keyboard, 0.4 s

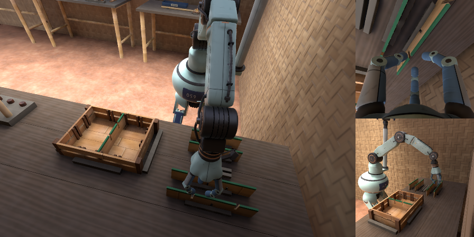R 103 526 230, -1 99 -17, -14 -17 -98, 36, tips 0 -26 146, 23 13 146, -22 13 146. Base. Camera 1421, 4 71 71, 100 -6 0

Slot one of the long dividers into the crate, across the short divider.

> d14 f13 s9 i9 e3 l1 x1
